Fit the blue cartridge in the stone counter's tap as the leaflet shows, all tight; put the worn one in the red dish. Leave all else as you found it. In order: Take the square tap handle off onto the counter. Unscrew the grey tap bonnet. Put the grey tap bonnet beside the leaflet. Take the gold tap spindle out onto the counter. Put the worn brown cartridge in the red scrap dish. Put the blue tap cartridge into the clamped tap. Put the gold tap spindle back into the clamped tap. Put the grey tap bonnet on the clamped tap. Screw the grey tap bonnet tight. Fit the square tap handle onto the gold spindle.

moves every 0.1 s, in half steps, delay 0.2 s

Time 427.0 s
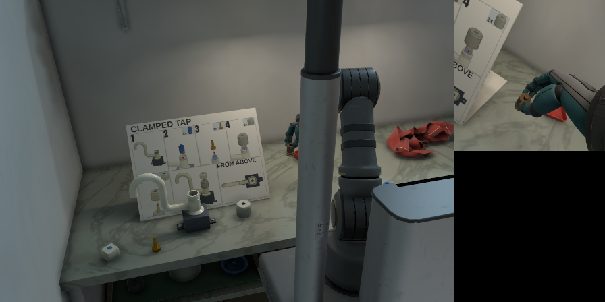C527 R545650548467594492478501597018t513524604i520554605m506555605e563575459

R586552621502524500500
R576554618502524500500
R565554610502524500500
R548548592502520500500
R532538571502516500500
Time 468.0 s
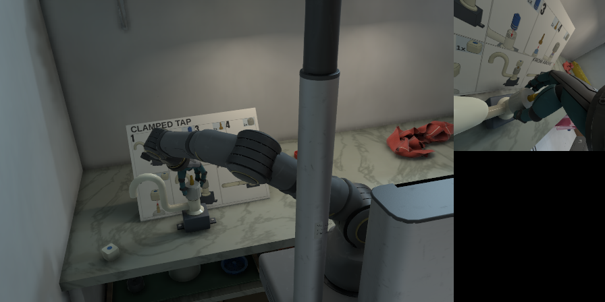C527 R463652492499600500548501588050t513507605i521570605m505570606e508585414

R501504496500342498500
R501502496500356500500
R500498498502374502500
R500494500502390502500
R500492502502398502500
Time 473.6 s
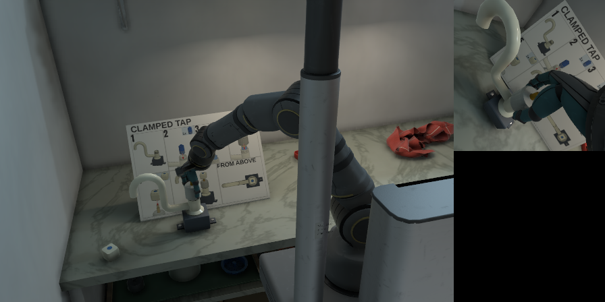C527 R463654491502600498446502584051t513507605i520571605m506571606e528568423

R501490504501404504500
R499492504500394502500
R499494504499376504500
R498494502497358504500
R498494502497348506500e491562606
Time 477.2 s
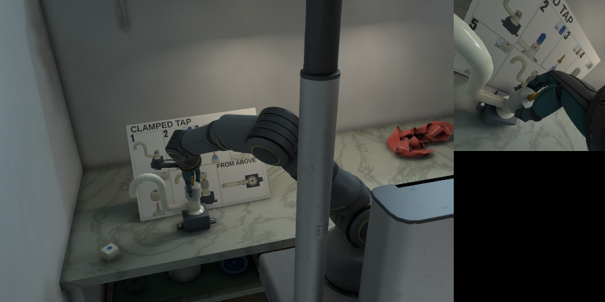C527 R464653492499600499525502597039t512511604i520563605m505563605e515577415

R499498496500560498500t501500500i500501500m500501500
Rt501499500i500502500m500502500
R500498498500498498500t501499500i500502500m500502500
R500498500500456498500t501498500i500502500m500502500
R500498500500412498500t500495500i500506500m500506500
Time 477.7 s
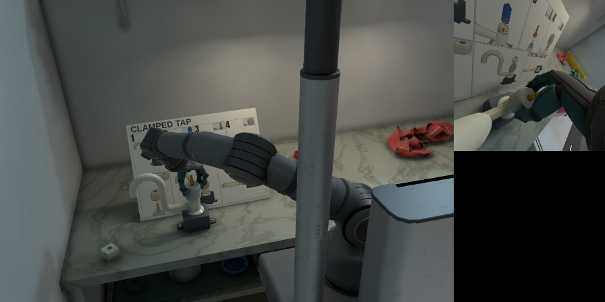C527 R463653492499600500573500568043t512510604i520565605m505565606e503591419

R500498500500378500500t500497500
R502500500500364500500t500499500i500504500
R502502498500358500500t501501500
R502502498500358500500
R500502498500366500500
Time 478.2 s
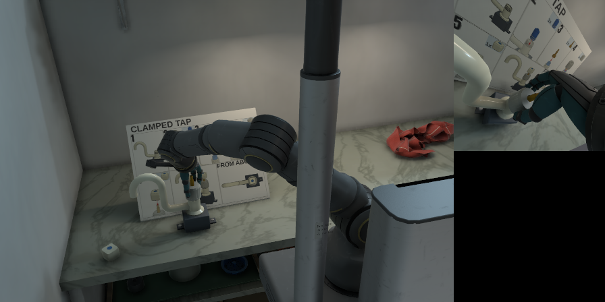C527 R463653492500600500521500598052t512507604i520571605m505571606e512581414

R500500498500374500500
R500496500500384502500
R502494502502392502500
R501490504502400502500
R501492504502396502500
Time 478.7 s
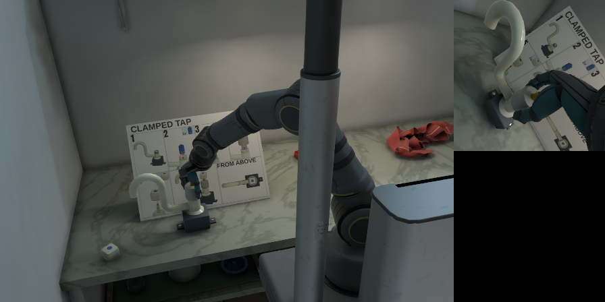C527 R463654491502600498440502580051t513507604i520571605m505572606e529568425

R499492504500388502500
R499492504497376504500
R497490504495366505500
R498492502495360505500e500554601
R500494502495358505500e480570598
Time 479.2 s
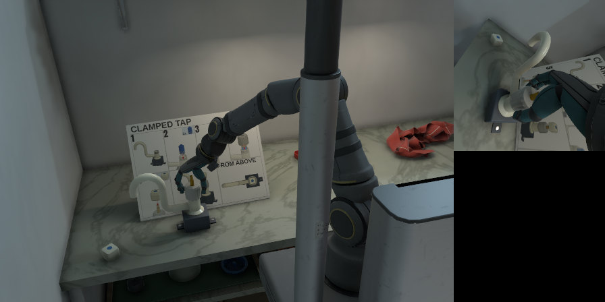C527 R463654491503600501402503520051t513507604i520571605m505572606e540568442

R502496502495376503500t500506500i500495500m500495500
R504498503495414503500
Ri500495500m500495499
Rt500499500i500495500m500494500
R502498500500494500500i500495500m500495500
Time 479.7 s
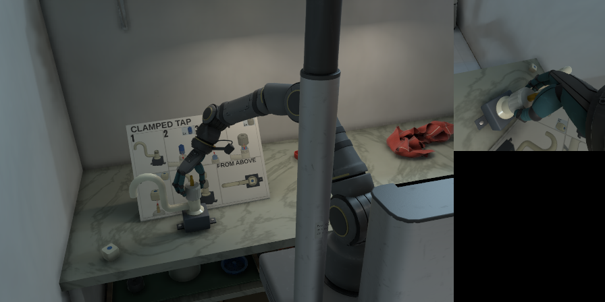C527 R463653491500600500418500442043t513511604i520567605m505567605e538580460

Ri500495500m500495500
Rt500504500i500499500m500499499
Rt500511499i499497499m500497498
Rt500517498i499494499m500494498
R502500502498520500500t501523496i499489498m500489497
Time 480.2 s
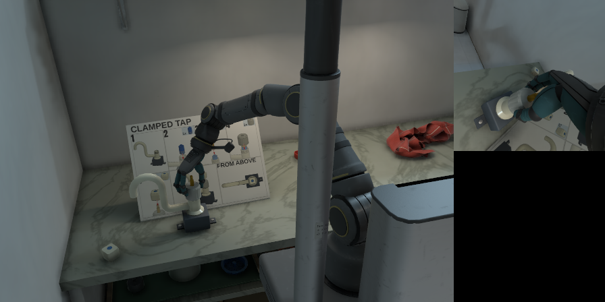C527 R463653491500600501420501440041t513511605i520564605m505564605e538580460

R500498502500558500500t501526494i499486497m500487496
R500500502500598500500t502527493i498485497m499485496
R502500502500624500500t502528493
R502500502500636502500m499486496
R504500503500636500500
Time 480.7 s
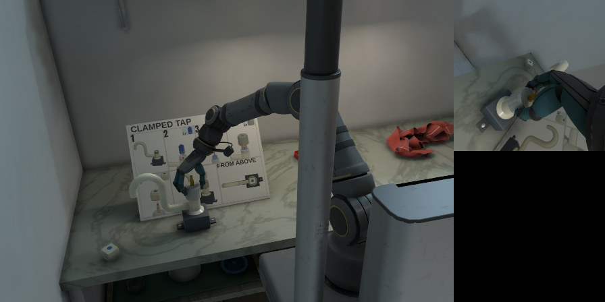C527 R463653491501600500406501466038t513512605i521562605m505563605e539577457

R504500503502630500500
R504500503502620500500
R504500503502608502500
R504502501502604502500
R504502503500602502500
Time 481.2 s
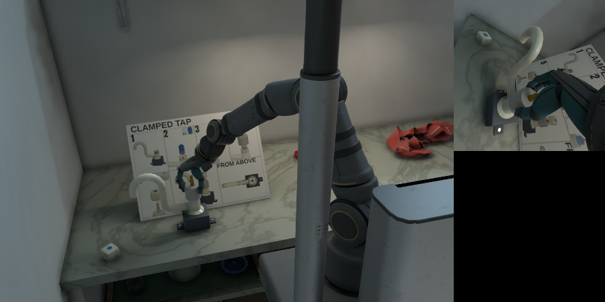C527 R463653491502600499413502550038t513513605i520563605m505563605e539567439

R504500503502606500500e421524404
R504500503502616498500
R504498503505626497500
R504498503505636497500
R502498500505640497500
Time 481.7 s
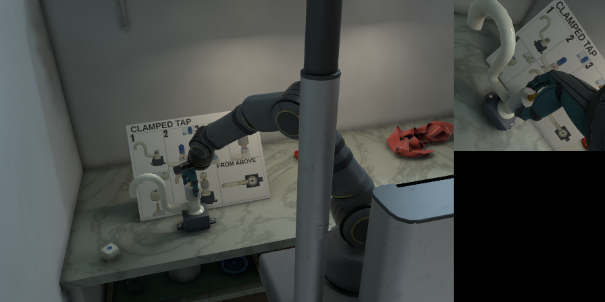C527 R463653492499600498474502596038t513513605i520563605m505563605e524571420

R502498500504628499500
R502500498502610498500
R504500499500586498500
R504500499500566498500
R504500499500544498500
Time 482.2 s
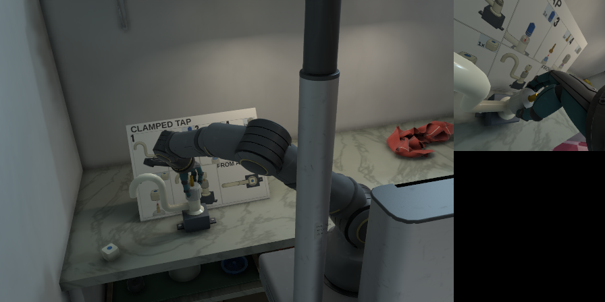C527 R463653492499600500546500589038t509513604i521562605m505564605e510583415

Rt508528493m499484495
Rt511527493
R502498500500498500500
R502498500t513528493
hold
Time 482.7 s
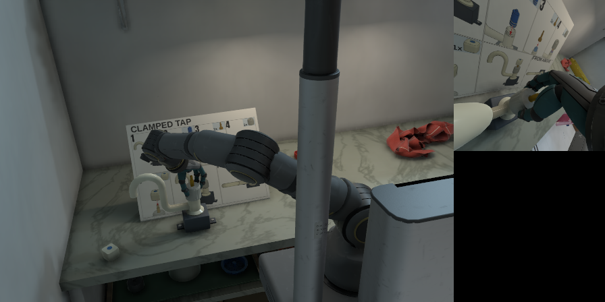C527 R463653492500600501566500575037t506513604i522561605m505564605e504589418

Rt514528493
hold
Rt511522496i497489498m500488497
Rt503507499i499496499m500496499
Rt500499500i500501500m500501500
Rt500499500i500501500m500501500
Rt500498500i500502500m500501500
Rt500498500i500502500m500502500
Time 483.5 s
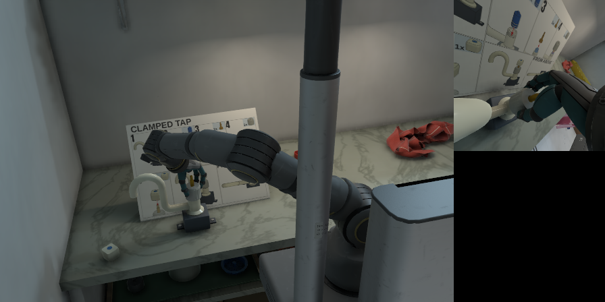C527 R463653492500600501564500577040t507511604i522563605m505566606e505589418

Rt501495500i499506500m500505500
Rt503492500i499512500m500510500
R502496500t504494500i498510499m500508499
R502478502t504497500i499506499m500504499
R504458501i499501500
R511446495500494500500t502500500
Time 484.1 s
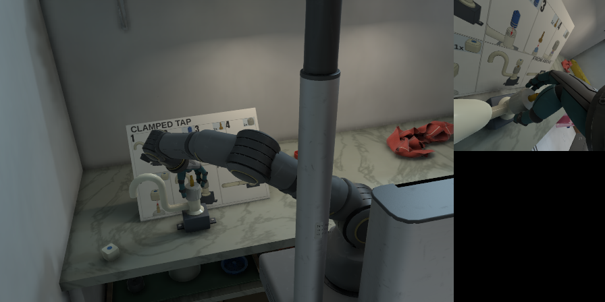C527 R463653492500600501564500577058t510504604i521574605m505575605e505589418

R522444487500488500500t501504500i500495500m500497500
R538448471500476500500t501506500i500495500m500495500
R551450453500464500500i500495500
R550456430500456500500t500504500i500498500m500498500
R536464414498450500500t501511500i499494500m500495500
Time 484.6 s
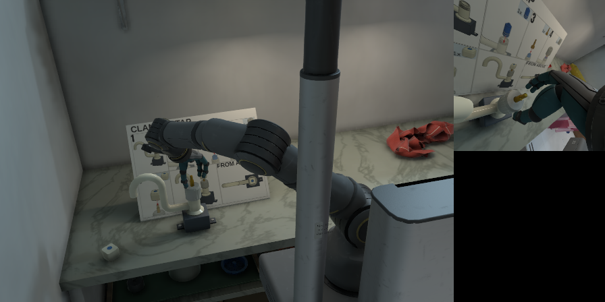C527 R467642489499600501556500583050t513508604i520570605m505571605e512580413

R505482406498450498500t500503500i500499500m500499500
R475496408498448498500t500499500m500499500
R445512416498448498500
R427522427500448500500
R418532438500450500500
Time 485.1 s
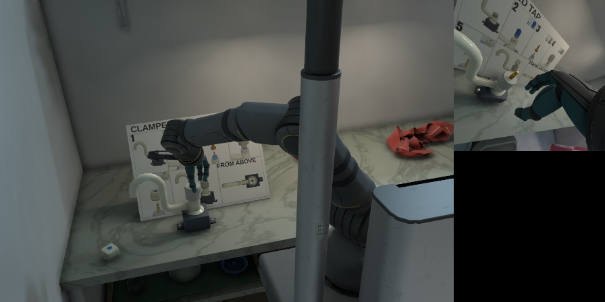C527 R469639473500600501530500596044t513512604i520568605m505569605e527570407

R410538449500450500500
R407542457498450500500
R404544464498448500500
R403546472498448500500
R402548478500448502500
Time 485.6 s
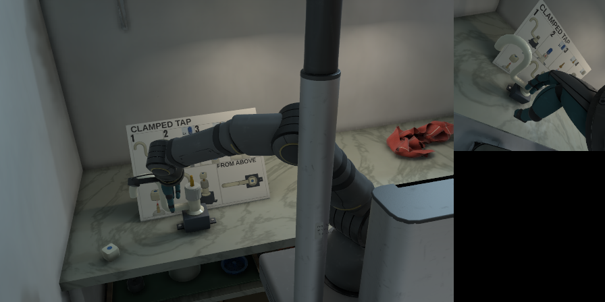C527 R452645462500600500496500600046t513510604i520568605m505569605e524572404

R401550484500448502500
R401552488500448502500
R402552492500448502500
R402554496500448502500
R403556501498448502500
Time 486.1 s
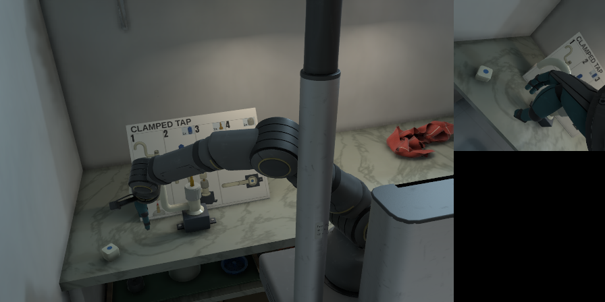C527 R432655457501600501460500591046t513510604i520568605m505569605e513581407

R404556507498448502500
R410554510498452502500
R417550513500456502500
R432540513500464502500
R450530511500472502500
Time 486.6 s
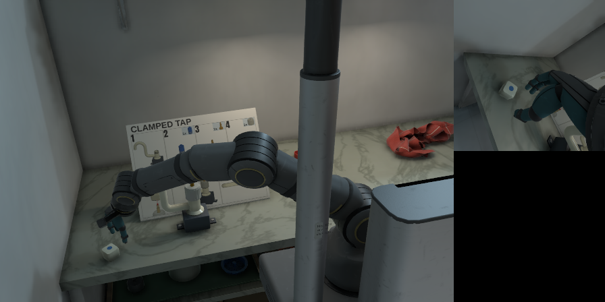C527 R413666457501600500432501573046t513510604i520568605m505569605e503592417

R470518510
hold
R495504503500496502500
hold
hold
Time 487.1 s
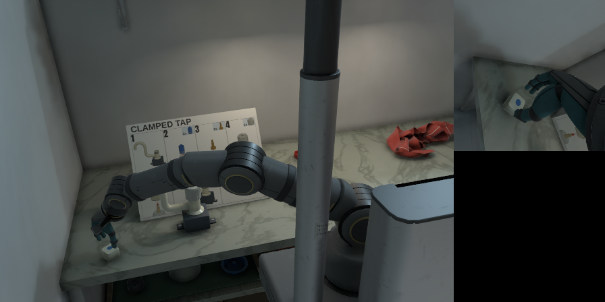C527 R407670459501600500424500565046t513510604i520568605m505569605e500598422

R502498502
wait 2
R502512502
R504526503
R504538503
R504542503t500503500i500497500m500498500
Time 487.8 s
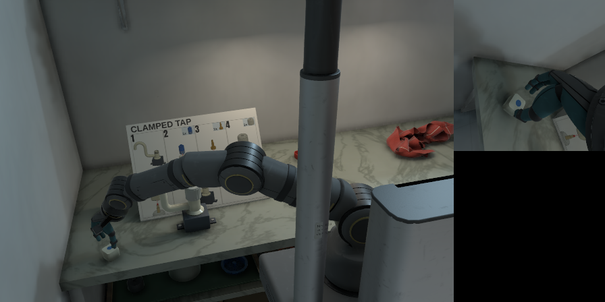C527 R407671459500600500423500564046t513510604i520568605m505569605e500598422

R502540502t500505500i500495500m500495500
R502534502i500495500
R500522502t500504500i500495500m500495500
R502512500t500504500i500495500m500495500
R502504500i500495500
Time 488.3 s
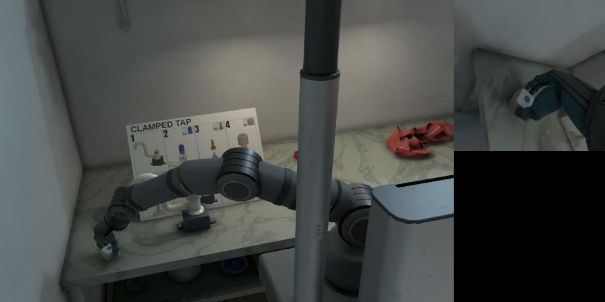C527 R407679459500600500423500564036t513515604i520563605m505564605e498602422

Rt500499500i500498500m500495500
Rt500505499i499497499m500498499
R502496500t501518496i499492498m500493498
R506478501498502500500t503529491i498487497m500489496
R514452498498504500500t503531490i499486497m500487496
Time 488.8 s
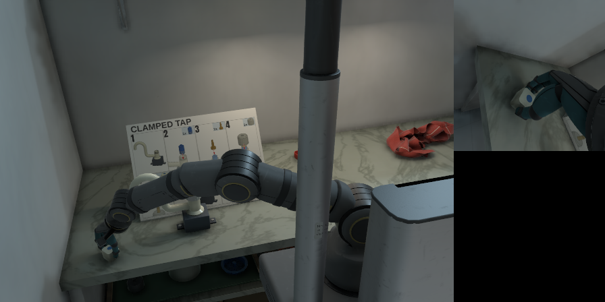C527 R407680459500600500423500564031t513516604i520560605m505560605e498602422

R537420497498512502500i498484496m499486495
R561398494500522500500m499485495
R583384500500528500500
R598382504500532500500
R609386515500534500500
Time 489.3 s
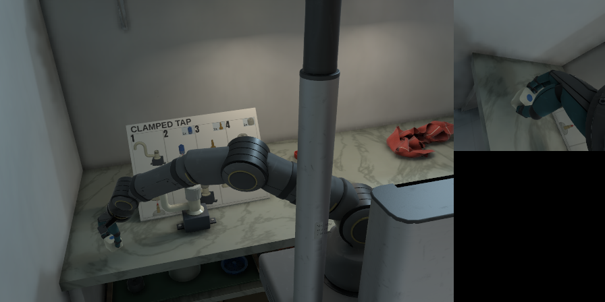C527 R412668458500600500428500569029t513518604i519560605m505560605e501594420

R616392524500534500500e585416468
R622400535500534498500
R625410546498534498500
R627420558498536498500
R626430568498536498500
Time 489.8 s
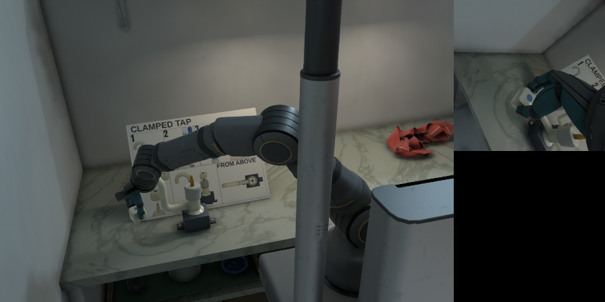C527 R435646462499600500446499584029t513518604i519559605m505560605e520573412

R624440582500536498500
R618452593500534498500
R602468605500532498500
R581482610500530498500
R551496598500526498500
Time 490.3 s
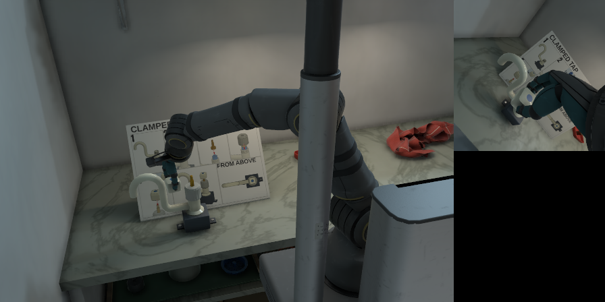C527 R455635475499600500464500593029t513518604i519559605m505560605e533566415

R523504580500520498500
R507506551500512500500
hold
hold
hold
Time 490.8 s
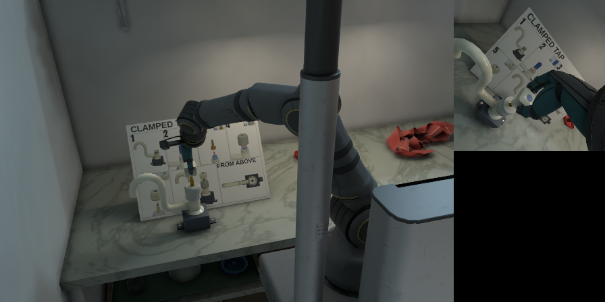C527 R463635491500600499478501597029t513518604i519559605m505560605e531567419

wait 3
R502500500
R502506500502498502500
R502510502504496503500
R502514502
R502514502
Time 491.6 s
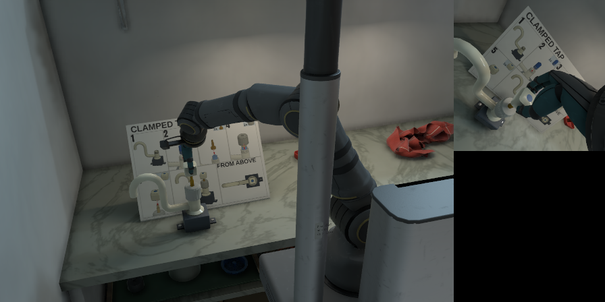C527 R463636492499600500477499597029t513518604i519559605m505560605e531567419

R502514502
R502514500
R502514502
R502514500t502530489
R502514502
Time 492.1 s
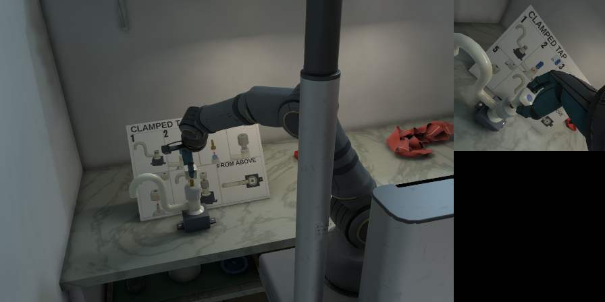C527 R463638492499600501476498597029t513518604i519559605m505560605e530567419

R502512502
R502512502
R502512500
R502514500
R502516502
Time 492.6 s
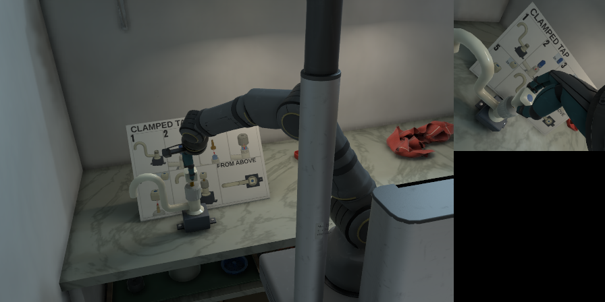C527 R463640492499600501476498597029t512518604i519559605m505560605e529568419

R502520502
R502522502
R502526502
R502526500
R502500502
hold
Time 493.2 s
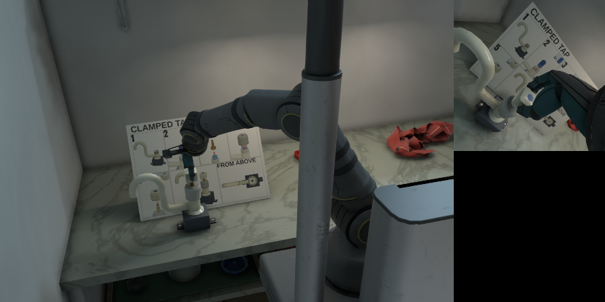C527 R463641492498600502476498597029t512518604i519559605m505560605e529568419

hold
R500502502500500500500
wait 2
R502498500
R502494500
R502492500
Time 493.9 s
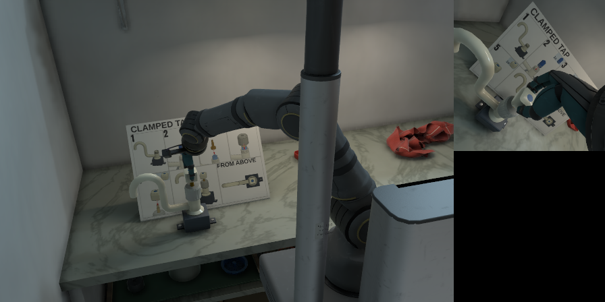C527 R463640492499600501476498597029t512518604i519559605m505560605e529568419

hold
R502494502
hold
hold
R502498500
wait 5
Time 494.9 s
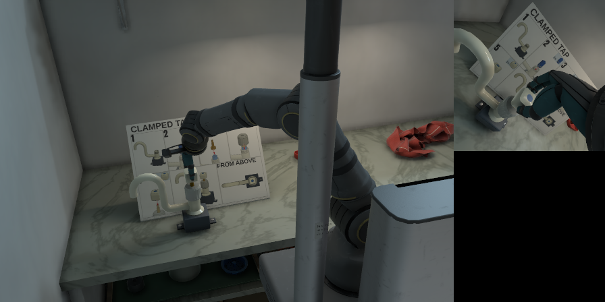C527 R463640492499600502476498597029t512518604i519560605m505560605e530568419

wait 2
R502496502t503522494i499489497m500490496
Rt501506499i500497499m500497499
R502494502t500499500i500501500m500501500
Rt500499500i500502500m500501500
Rt500499500i500502500m500502500
Rt500499500i500502500m500502500
Rt500494500i500506500m500506500
R504496503t500496500i500503500m500504500
R504480501500502502500t501493500i500508500m500508500
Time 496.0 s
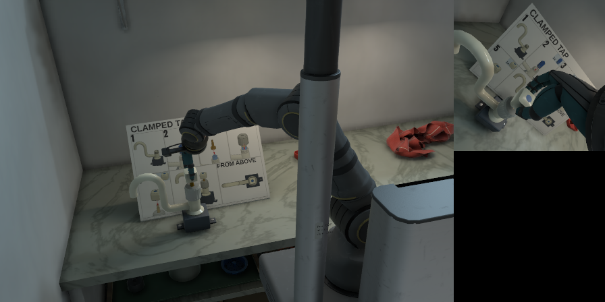C527 R463639492498600501476498597035t512515604i519562605m505563605e530568419

R506460501499504506500t501490500i500511500m500511500
R513440494496508516500t501489500i500512500m500511500
R524428487494514527500
R538426477493520535500t500496500
R551432469492522539500
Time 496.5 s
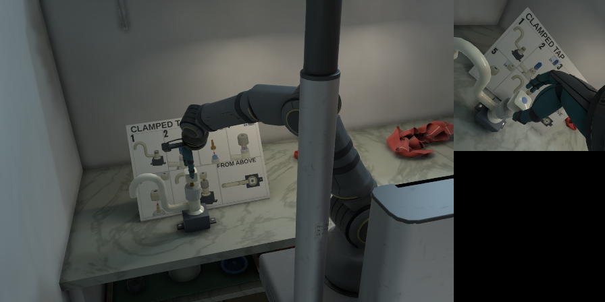C527 R463634491494600501479498598062t513502604i520577606m505577605e535565419

R555444465490522539500
R556458463491520535500
R549472468494516529500
R538482475495512522500
R525490483498508514500
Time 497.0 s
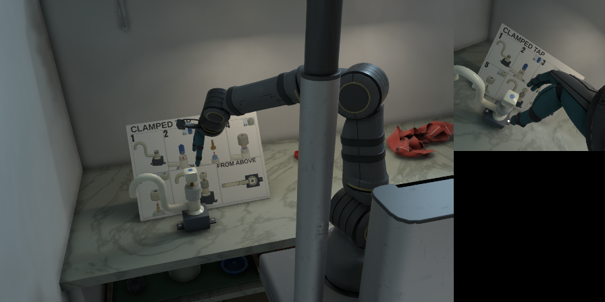C527 R471622486472596499492499600066t513500604i520578605m505578605e557561425

hold
hold
hold
hold
hold
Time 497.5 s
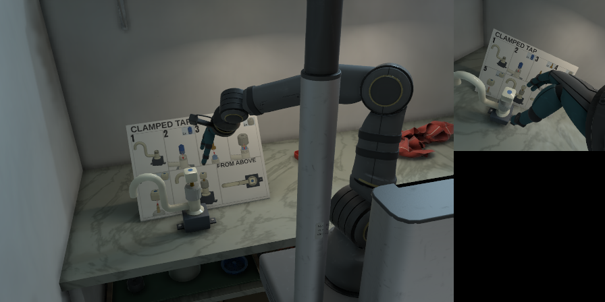C527 R475620482462593499497500600066t513500604i520578605m505578605e568562429

hold
hold
hold
hold
hold
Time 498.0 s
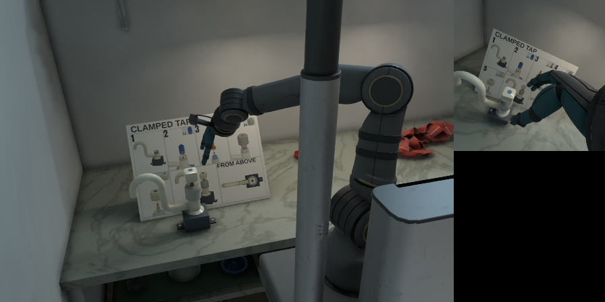C527 R475620482463593499497500600066t513500604i520578605m505578605e568562429

hold
hold
hold
hold
hold
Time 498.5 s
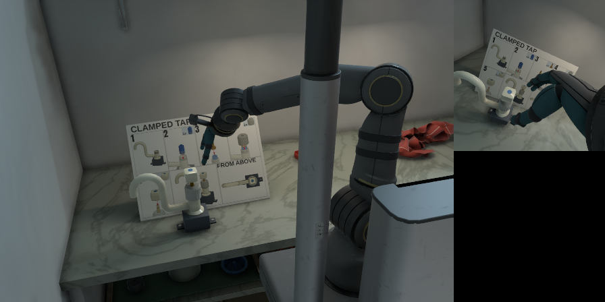C527 R475620482463593499497500600066t513500604i520578605m505578605e568562429

done
